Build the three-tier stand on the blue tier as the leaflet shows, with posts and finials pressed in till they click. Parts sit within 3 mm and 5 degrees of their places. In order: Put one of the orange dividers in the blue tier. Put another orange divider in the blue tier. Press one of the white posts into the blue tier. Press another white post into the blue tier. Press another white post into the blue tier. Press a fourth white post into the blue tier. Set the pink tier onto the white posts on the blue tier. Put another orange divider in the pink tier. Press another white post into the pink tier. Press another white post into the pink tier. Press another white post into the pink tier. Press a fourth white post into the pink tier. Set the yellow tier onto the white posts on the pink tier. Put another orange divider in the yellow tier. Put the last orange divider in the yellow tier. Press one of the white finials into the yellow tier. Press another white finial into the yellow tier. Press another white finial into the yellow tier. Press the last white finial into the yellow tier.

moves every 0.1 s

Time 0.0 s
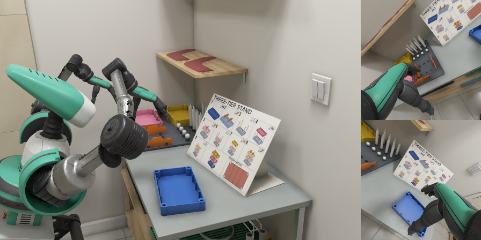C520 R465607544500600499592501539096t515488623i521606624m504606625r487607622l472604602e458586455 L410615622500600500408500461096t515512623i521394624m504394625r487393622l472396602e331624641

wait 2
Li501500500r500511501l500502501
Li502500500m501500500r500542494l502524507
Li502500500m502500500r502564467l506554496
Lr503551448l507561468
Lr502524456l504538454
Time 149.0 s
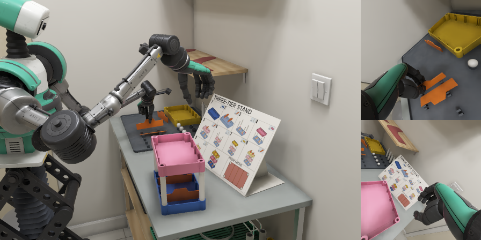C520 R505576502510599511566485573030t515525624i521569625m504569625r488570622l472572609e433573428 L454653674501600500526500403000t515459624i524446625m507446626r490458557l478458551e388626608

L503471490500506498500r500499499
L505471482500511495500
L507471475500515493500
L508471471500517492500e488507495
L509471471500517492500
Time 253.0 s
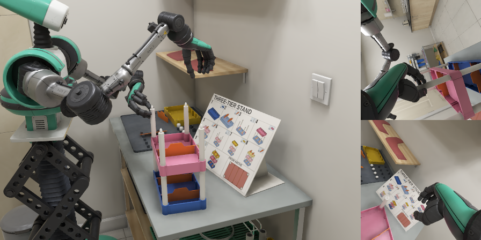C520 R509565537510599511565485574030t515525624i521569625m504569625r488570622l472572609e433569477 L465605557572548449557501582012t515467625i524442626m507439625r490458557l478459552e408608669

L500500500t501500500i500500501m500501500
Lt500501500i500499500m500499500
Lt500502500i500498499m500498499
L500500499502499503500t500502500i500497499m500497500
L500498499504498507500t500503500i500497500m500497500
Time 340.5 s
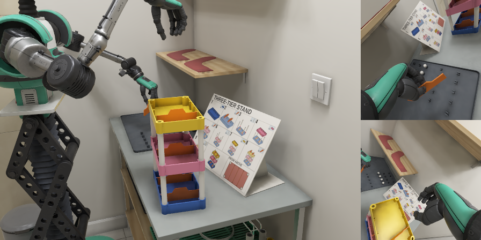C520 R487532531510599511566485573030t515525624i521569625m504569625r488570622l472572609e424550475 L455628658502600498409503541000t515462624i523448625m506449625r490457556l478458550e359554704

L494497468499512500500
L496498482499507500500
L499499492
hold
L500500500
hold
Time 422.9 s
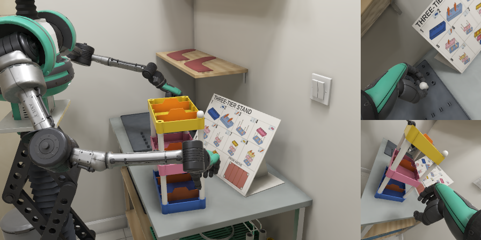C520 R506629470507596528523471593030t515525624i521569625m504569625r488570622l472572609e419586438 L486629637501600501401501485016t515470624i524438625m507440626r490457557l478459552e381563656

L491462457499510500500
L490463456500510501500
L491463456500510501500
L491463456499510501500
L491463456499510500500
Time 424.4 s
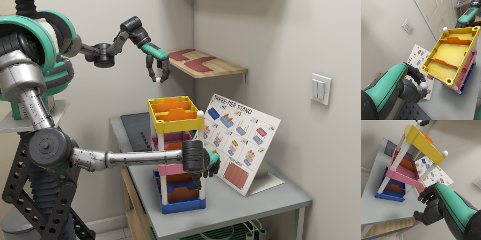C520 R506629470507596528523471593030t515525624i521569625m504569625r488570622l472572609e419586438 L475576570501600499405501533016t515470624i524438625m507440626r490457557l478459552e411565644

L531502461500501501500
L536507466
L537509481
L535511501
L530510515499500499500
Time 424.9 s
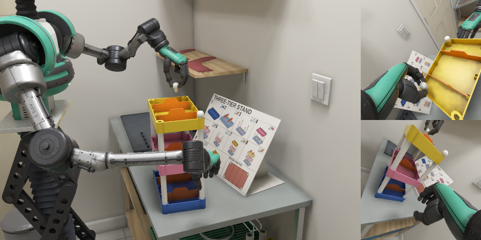C520 R506629470507596528523471593030t515525624i521569625m504569625r488570622l472572609e419586438 L491578557499600500406499534016t515470624i524438625m507440626r490457557l478459552e425566630

L521508519
L512505514
L505502507
L502500502500500499500
hold
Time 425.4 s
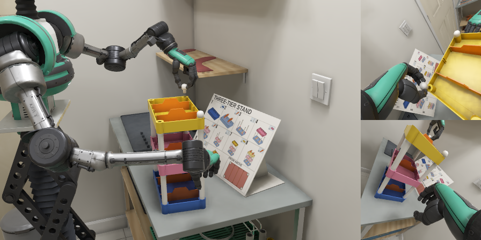C520 R506629470507596528523471593030t515525624i521569625m504569625r488570622l472572609e419586438 L498581563500600499406500534016t515470624i524438625m507440626r490457557l478459552e424566631

hold
hold
L499501500
L499502499501500499500
L498504498
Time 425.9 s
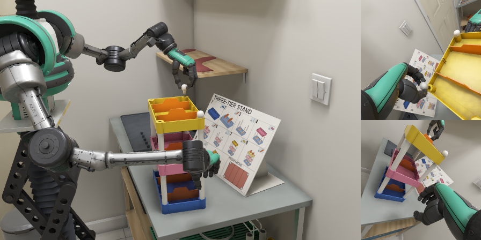C520 R506629470507596528523471593030t515525624i521569625m504569625r488570622l472572609e419586438 L498581563501600500406501534016t515470624i524438625m507440626r490457557l478459552e424566631

L498504499
L499506500t500493498i500503499m499504498
L500507500
L500507500
L500505500
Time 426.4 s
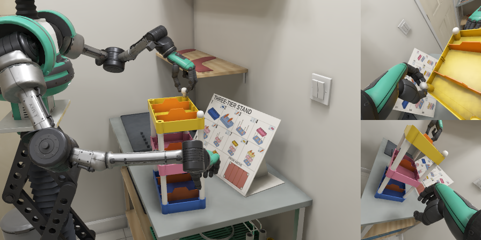C520 R506629470507596528523471593030t515525624i521569625m504569625r488570622l472572609e419586438 L498585563501600500406501534015t515470624i524438625m506441625r490457557l478459552e423567631

L500503500
hold
hold
Lt500495499i500502500m500502499
Lr499501501l501500501
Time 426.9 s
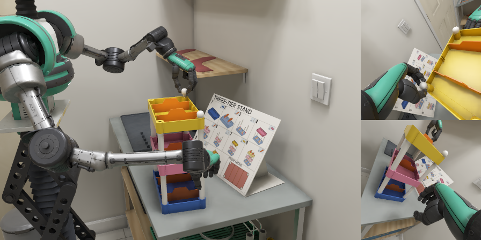C520 R506629470507596528523471593030t515525624i521569625m504569625r488570622l472572609e419586438 L498585563501600500406501534016t515469624i524438625m506440625r490457557l478459552e423568631

hold
Lr500501502
hold
Lt500493498i499503499m500504499l500500501
L500503500t500489497i499506498m500506498
L500506500t500486496i498507498m500507497r500499498l500500499
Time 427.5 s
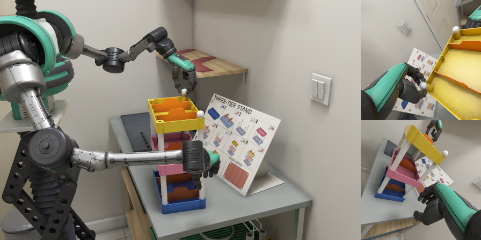C520 R506629470507596528523471593030t515525624i521569625m504569625r488570622l472572609e419586438 L498586563501600500406501534015t515469624i524438625m506440625r490459560l478459554e423568631

L499507500t501486496l500499498
L499505500r500499497
L500505500i499507498l500499498
L500506500
L499508500t501486496m500507497
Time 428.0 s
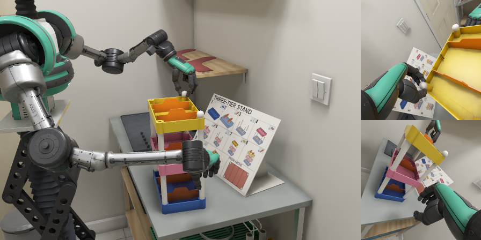C520 R506629470507596528523471593030t515525624i521569625m504569625r488570622l472572609e419586438 L498588563501600500406501534014t515469624i524439625m506441625r490457556l478458551e422569631

L499510500t502484495i499508498m500508497
L500511500t502482494i498509497m500509497r499499499
L500512500t502481494
Li498509497
L499510500i498510497m500510496
L500505500
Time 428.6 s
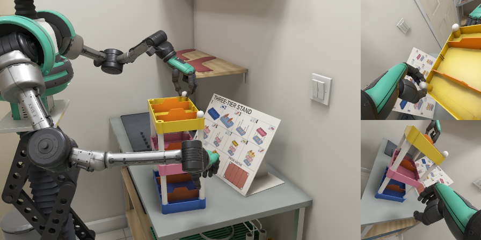C520 R506629470507596528523471593030t515525624i521569625m504569625r488570622l472572609e419586439 L498589563502600500406502534013t515468624i524439625m506440625r490457556l478458551e421569631

L500500500
L499496500
L499493500
L499492500t502484495i499509497m499508497
L499494500t502487496i499507497m499507497
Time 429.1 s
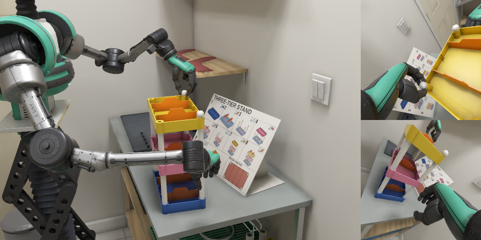C520 R506629470507596528523471593030t515525624i521569625m504569625r488570622l472572609e419586438 L498587563501600500406501534014t515468624i524438626m507440625r490457556l478458551e422568631

hold
L500498500t501487496i498507498
hold
hold
hold
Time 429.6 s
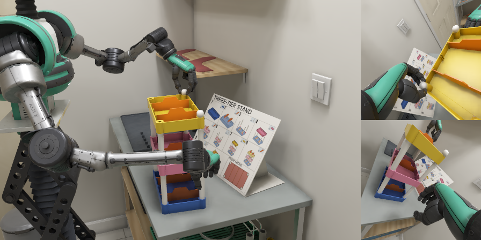C520 R506629470507596528523471593030t515525624i521569625m504569625r488570622l472572609e419586438 L498586563501600500406501534014t515468624i524438626m506441625r490457556l478458551e422568631

L500502500t501493498i499504499m500503499
L500505500t501500500i500500499m500501500
Lt500501500i500499500m500499500
Lt500501500i500498500m500498500
Lt500502499i500498500m500498499
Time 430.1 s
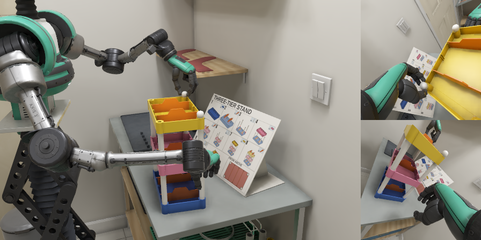C520 R506629470507596528523471593030t515525624i521569625m504569625r488570622l472572609e419586438 L498588563501600500406501534018t515471624i524436626m506438626r490457556l478458551e422569631

L499499500t500502500i500497500m500497500
Lt500508500i500492500m500490500r500502504l501502502
Lm500490500r500501503l500501503
Lt500505500m500493500r500502507l501502506
L500497500r500500504l500501504
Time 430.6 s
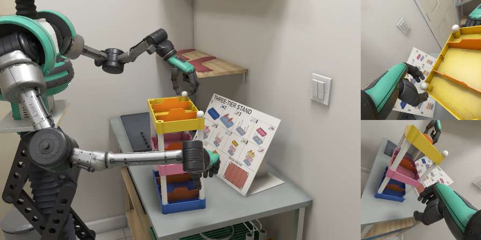C520 R506629470507596528523471593030t515525624i521569625m504569625r488570622l472572609e419586438 L498587563501600500406501534035t515478624i524428626m506428625r490459561l478460555e422569631

L500491500r500501503
L499482501r500500502l500500502
L499476503500498500500r500500502
L499473507498494499500r500500502
L499475513497490498500r500500502l501500501e499491509
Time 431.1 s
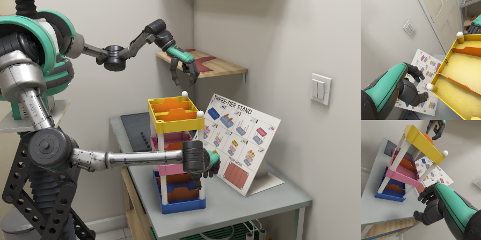C520 R506629470507596528523471593030t515525624i521569625m504569625r488570622l472572609e419586438 L498577565502600499404502529035t515478624i524428626m506428625r490459564l478460558e424566631

L498479520495486497500l501500501
L498484524494484497500r500501501
L497486525494483496500
L497490525495484497500
L497502523496486498500
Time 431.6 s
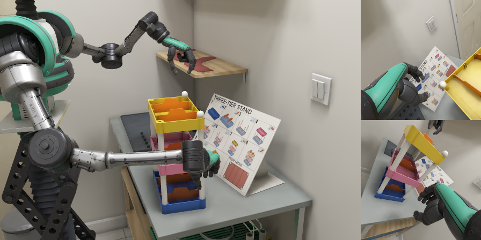C520 R506629470507596528523471593030t515525624i521569625m504569625r488570622l472572609e419586438 L497570576510599490400510501035t515478624i524428626m506428625r490460566l479460559e419564638

L497517520496489499500
L496535517497494500500
L495547516498497501500
L494553516498498501500
L494554516498498501500l500501501
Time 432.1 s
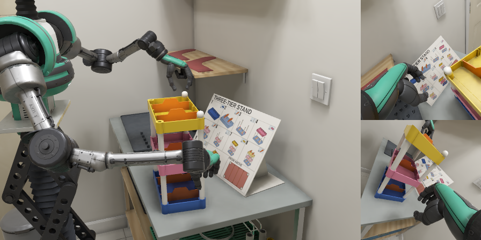C520 R506629470507596528523471593030t515525624i521569625m504569625r488570622l472572609e419586438 L494591585510599486401509491035t515478624i524428626m506428625r490460566l479460559e406570644

L494555515e474508509
L494555515499499502500e477506508
L494554515498498502500e479507505
L495554515e481508502
L494555515498498501500
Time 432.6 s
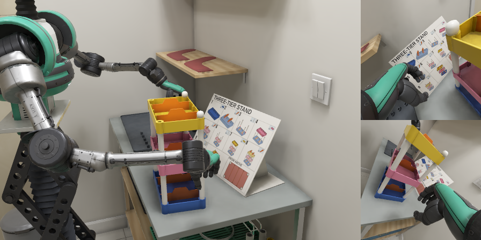C520 R506629470507596528523471593030t515525624i521569625m504569625r488570622l472572609e419586438 L492619592508598484401506489035t515478624i524428626m506428625r490460566l478461560e394575647

L494553517498498501500
L494547520498496501500
L496538525499492501500
L496526532499487500500
L497516538499484500500
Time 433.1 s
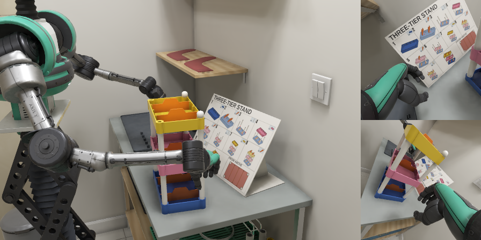C520 R506629470507596528523471593030t515525624i521569625m504569625r488570622l472572609e419586438 L489638605509598481403504475035t515478624i524428626m506428625r490460566l478461560e387578647

L497510542499482500500
L498508544500480500500
L498508543500480499500
L498508543500480499500e494498503
L497508543499480500500
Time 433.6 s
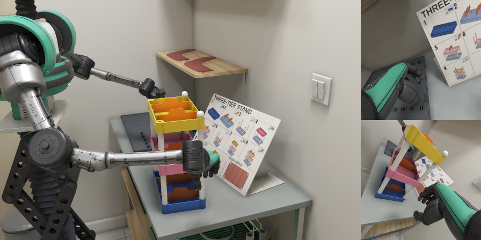C520 R506629470507596528523471593030t515525624i521569625m504569625r488570622l472572609e419586438 L488643627515597484417504444035t515478624i524428626m506428625r490460566l478461560e382577648

L498507543499480500500
L497508543499481500500
L497509543500481500500
L497508543500480500500
L498508542500480500500
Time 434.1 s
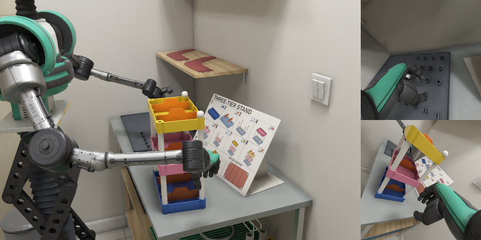C520 R506629470507596528523471593030t515525624i521569625m504569625r488570622l472572609e419586438 L487647650520597488442502419035t515478624i524428626m506428625r490460566l478461560e381578648

L498508542499480500500
L498508542499481500500e508503496
L498507543500481500500e511502496
L498508542500481500500
L498508540499481500500
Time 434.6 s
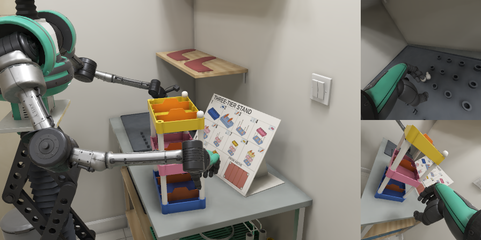C520 R506629470507596528523471593030t515525624i521569625m504569625r488570622l472572609e419586438 L486651672524597494472501404035t515478624i524428626m506428625r490460566l478461560e385580646

L498507536499482500500
L498504527500487500500
L499503517501492500500
L499501508501496500500
L500500502
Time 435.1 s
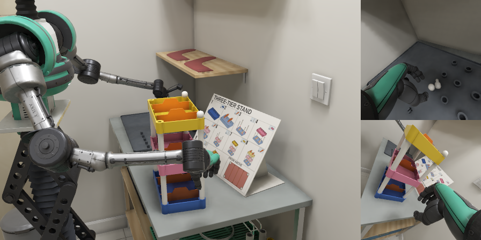C520 R506629470507596528523471593030t515525624i521569625m504569625r488570622l472572609e419586438 L486653682525597497489500401035t515478624i524428626m506428625r490460566l478461560e390582643

hold
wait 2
L503502500
L505505499500501500500
L507510498
L507514498
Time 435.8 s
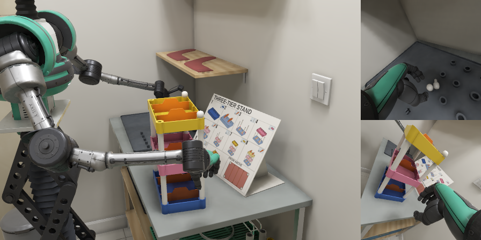C520 R506629470507596528523471593030t515525624i521569625m504569625r488570622l472572609e419586438 L488655682524597498488500401035t515478624i524428626m506428625r490460566l478461560e393582641

L507517498499500499500
L505518499
L504515500
L502510499
L501504499
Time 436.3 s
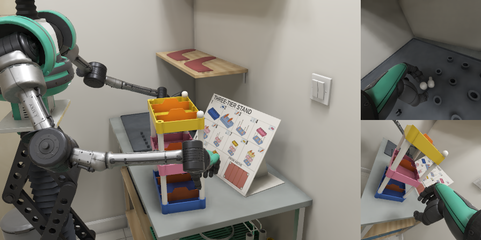C520 R506629470507596528523471593030t515525624i521569625m504569625r488570622l472572609e419586438 L490663682525597496488499401035t515478624i524428626m506428625r490460566l478461560e399585636

hold
hold
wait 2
Lt500496500i500506500m500505500
hold
Lt500496500i500506500m500505500
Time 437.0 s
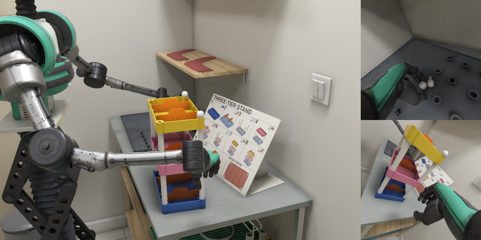C520 R506629470507596528523471593030t515525624i521569625m504569625r488570622l472572609e419586438 L490663682525597497488500401029t515475624i524432626m506431625r490460566l478461560e399585636

Lt500497501i500506500m500505500
Lt500497500i500506500m500505500
Lt500496500i499501500m500505500
L500500500t500495500m500505500
Lm501500500
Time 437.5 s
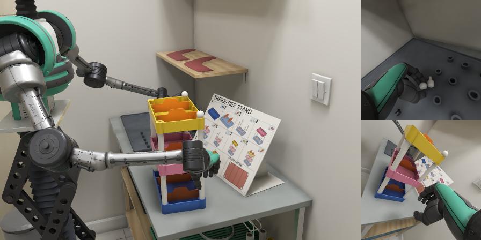C520 R506629470507596528523471593030t515525624i521569625m504569625r488570622l472572609e419586438 L490663682525597497488500401019t515470624i524436626m506437626r490460566l478461560e399585636

Lt500498500
Lt500497499i500504499m500504498l500499499
Lt500494498i500506499m499507498r500500497l501500497
Lt500496499i500505499m499505499
Lt500496499i500503499m500504499r500500497l501500497
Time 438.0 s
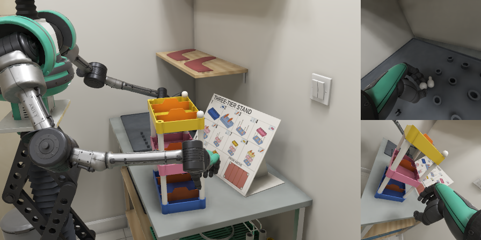C520 R506629470507596528523471593030t515525624i521569625m504569625r488570622l472572609e419586438 L490663682525597497488500401016t515469624i524438626m506438626r490460563l479461557e399585636

Lr500500497
Ll500499498
Lr500499498
Ll500499499
L500499500r500499499
L500497500t501495498r500499499
L500492500t501496499l500500499
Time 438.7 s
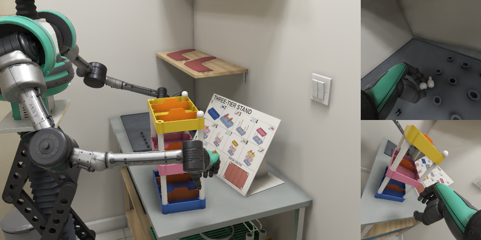C520 R506629470507596528523471593030t515525624i521569625m504569625r488570622l472572609e419586438 L490662682525597497488500401016t515469624i524438625m506438626r490459560l479460555e399585636

L500487500
L499482497500502500500
L498478491500505500500t500495499i499502500
L495475482500509500500e476491519
L492473470500514500500t500493498
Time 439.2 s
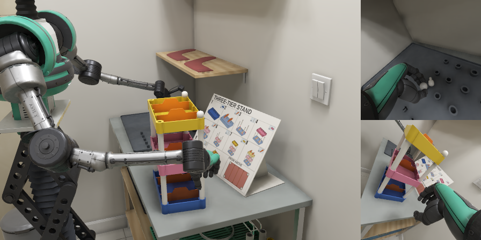C520 R506629470507596528523471593030t515525624i521569625m504569625r488570622l472572609e419586438 L489652676525597495479500402016t516470624i523438626m506439626r490459560l478460554e392582642

L489473462500517500500t500492498i500504499m500504498r500499499
L488472458500519500500l500499499
L488472457500520500500r500499498
L488473456499521500500
L489474456499520501500
